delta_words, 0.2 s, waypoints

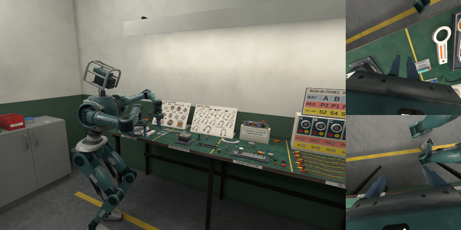R -255 484 1357, 2 100 -1, -93 2 38, 100. L -118 485 1589, 3 100 2, -47 0 88, 18. Base. Camera 611, 0 23 97, 100 -2 0

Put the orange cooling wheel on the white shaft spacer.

R right 0 L right 0 tipaway 0 B487519481
